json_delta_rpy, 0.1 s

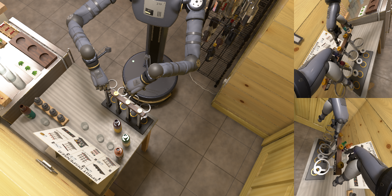R 622 -139 288, 0 0 -100, 69 73 0, 72, tips 15 -12 123, 15 106 124, 6 43 74, -10 40 66, -21 39 60. L 606 20 288, 0 0 -100, -48 88 0, 70, tips 15 12 123, 15 -102 125, 6 -44 74, -10 -40 66, -21 -39 60. Base. Camera 1161 193 1463, -41 -7 -91, -26 96 4

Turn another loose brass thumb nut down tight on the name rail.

{"right": {"position": {"x": 2.7, "y": 11.0, "z": -0.6}}, "left": {"position": {"x": -2.6, "y": -11.6, "z": -0.1}}}
